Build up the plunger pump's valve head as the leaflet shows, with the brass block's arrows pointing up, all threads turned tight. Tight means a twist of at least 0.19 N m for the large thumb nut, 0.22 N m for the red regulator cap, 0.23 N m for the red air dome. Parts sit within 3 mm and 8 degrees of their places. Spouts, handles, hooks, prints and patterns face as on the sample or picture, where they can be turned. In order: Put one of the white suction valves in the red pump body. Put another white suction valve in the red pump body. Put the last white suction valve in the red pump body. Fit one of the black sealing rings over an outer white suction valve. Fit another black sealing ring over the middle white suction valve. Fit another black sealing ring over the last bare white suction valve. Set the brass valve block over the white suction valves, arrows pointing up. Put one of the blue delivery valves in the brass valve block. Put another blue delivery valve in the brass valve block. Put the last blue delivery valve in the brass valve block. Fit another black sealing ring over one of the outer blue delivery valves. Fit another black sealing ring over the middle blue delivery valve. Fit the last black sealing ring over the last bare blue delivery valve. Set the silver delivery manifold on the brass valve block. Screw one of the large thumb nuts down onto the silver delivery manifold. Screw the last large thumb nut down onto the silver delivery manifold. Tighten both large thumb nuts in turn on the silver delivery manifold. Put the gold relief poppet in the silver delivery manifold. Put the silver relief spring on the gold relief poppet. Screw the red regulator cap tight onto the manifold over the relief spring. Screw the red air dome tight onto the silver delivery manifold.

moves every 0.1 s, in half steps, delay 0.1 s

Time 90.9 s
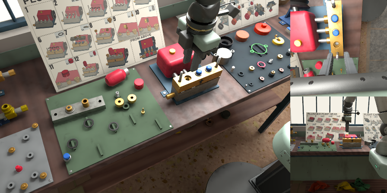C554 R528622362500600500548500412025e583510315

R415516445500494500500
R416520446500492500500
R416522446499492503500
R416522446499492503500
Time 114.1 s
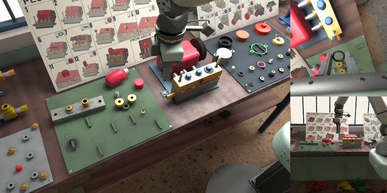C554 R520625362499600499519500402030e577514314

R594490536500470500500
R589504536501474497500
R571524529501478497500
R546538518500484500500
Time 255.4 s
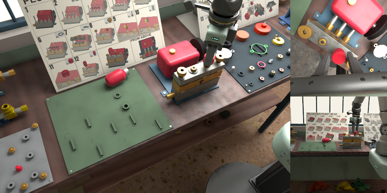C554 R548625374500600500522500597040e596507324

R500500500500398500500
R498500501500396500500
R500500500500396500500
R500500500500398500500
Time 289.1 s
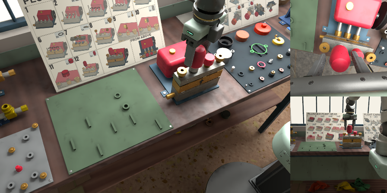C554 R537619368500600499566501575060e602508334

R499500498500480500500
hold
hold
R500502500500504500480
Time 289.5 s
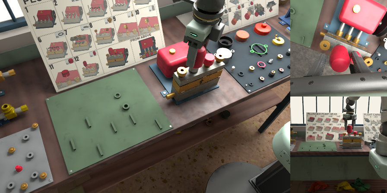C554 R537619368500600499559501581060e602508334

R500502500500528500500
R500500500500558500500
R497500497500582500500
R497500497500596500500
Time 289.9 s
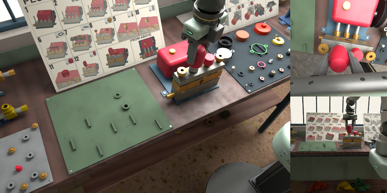C554 R537619368500600499580501560043e602508334

R497500497500604500496
R497500497500606500500
R497500497502604499500
R497500497502604499500
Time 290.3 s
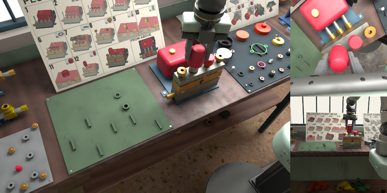C554 R537619368499600499597500476043e601508331

R497500497502604499500
R495500498502606499500
R495500498502606499500
R495500498502604499500
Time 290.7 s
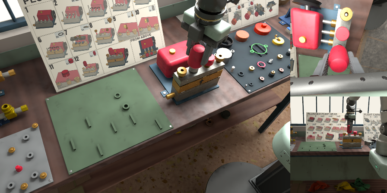C554 R537619368499600499550500413043e599507329

R495500498502604499500
R495500498502604499500e498500496
R495500498502604499500
R496500500502604499500
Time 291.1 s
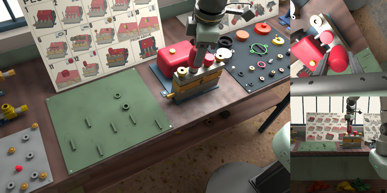C554 R537619368499600500483500401043e599507328

R496500500502606499500
R496500500502606499500
R496500500501604497500
R496500500501604497500
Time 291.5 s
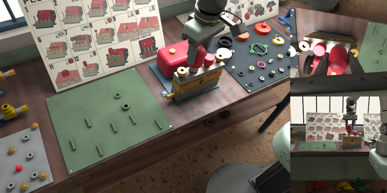C554 R537619368499600500412500452043e598507326

R496500500501604497500
R497500499501604497500
R497500499501604497500
R497500499501606497500
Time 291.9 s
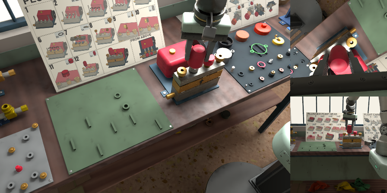C554 R537619368500600500404500529043e596507324

R497500499499606498500
R497500499499604498500e494500501
R497500499499604498500
R497500499499606498500
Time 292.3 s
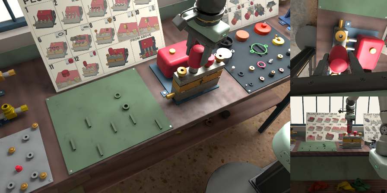C554 R537619368501600500454500589043e595507324

R497500499499606498500
R497500499499600498500
R497500499500584500500
R497500497500564500500
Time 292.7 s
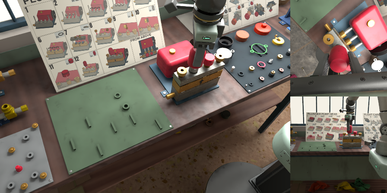C554 R537619368500600499525501597043e594508322

R497500497500536500500
hold
hold
R500500500
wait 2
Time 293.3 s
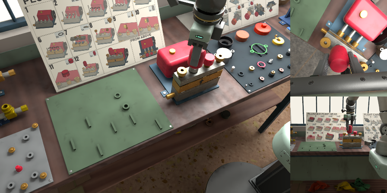C554 R537619368500600499539501592043e594508322

hold
R499500498500472500510
R497500497500440500500
R497500499500418500500
R500500500500404500500
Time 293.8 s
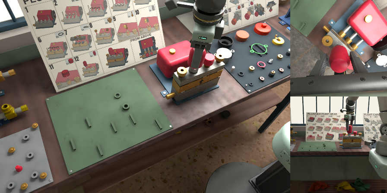C554 R537619368501600499510501600053e594508323

R503500501500400500500
R500500500500398500500
R500500500500396500500
R501500502500396500500
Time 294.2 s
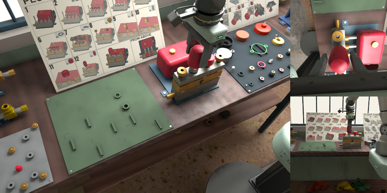C554 R537619368501600500445501584053e595508323

R501500502500396500500
R500500500500398500500
R500500500500398500500
R500500500500396500500
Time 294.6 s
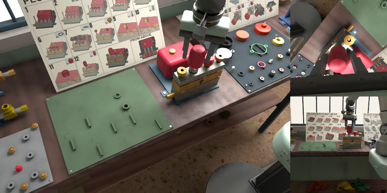C554 R537619368500600501400500509053e596507325

R500500500500396500500
R500500500500398500500
R500500500502398499500e508500512
R500500500502396499500
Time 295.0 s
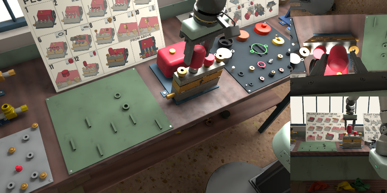C554 R537619368500600501424500435053e598507326

R501500502500396500500
R500500500500398500500
R500500500500398500500
R500500500500398500500
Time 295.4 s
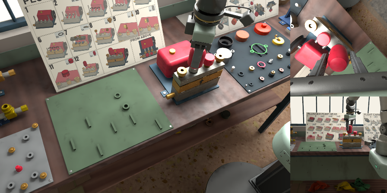C554 R537619368499600501494501400053e599507328

R500500500500396500500
R500500500500396500500
R500500500500398500500
R500500500500398500500
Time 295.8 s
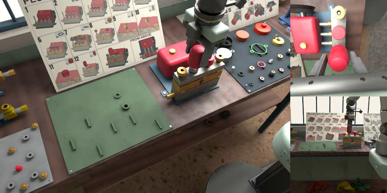C554 R537619368499600500567501426053e600507329

R500500500502396499500
R500500500502396499500
R500500500500398500500e509502514
R502500499500396500500
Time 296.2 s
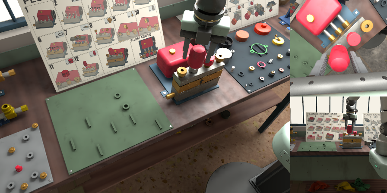C554 R537619368499600500600501496053e601508331

R503500501500396500500
R499500498500400500500
R500500500500418500500
R500500500500440500500
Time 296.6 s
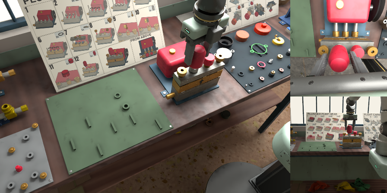C554 R537619368500600499575501567053e602508333

R500500500500466500500
hold
hold
hold
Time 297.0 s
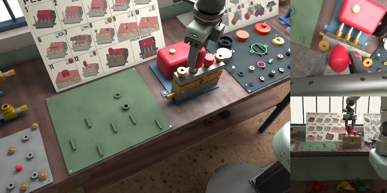C554 R537619368500600499558500581053e602508333

R500500500500530500487
R500500500500560500500
R500500500500582500500
R500500500500596500500
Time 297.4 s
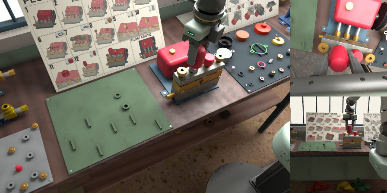C554 R537619368500600499580501559043e601508332

R498500501500602500500
R498500501500604500495
R498500501500604500500
R498500501500604500500
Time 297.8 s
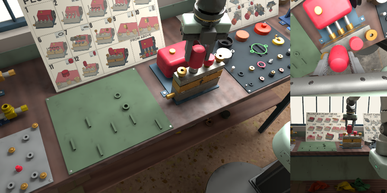C554 R537619368499600499599500485043e600507330

R498500501500602500500
R498500501502602499500
R498500501502604499500
R498500501502604499500e501500497
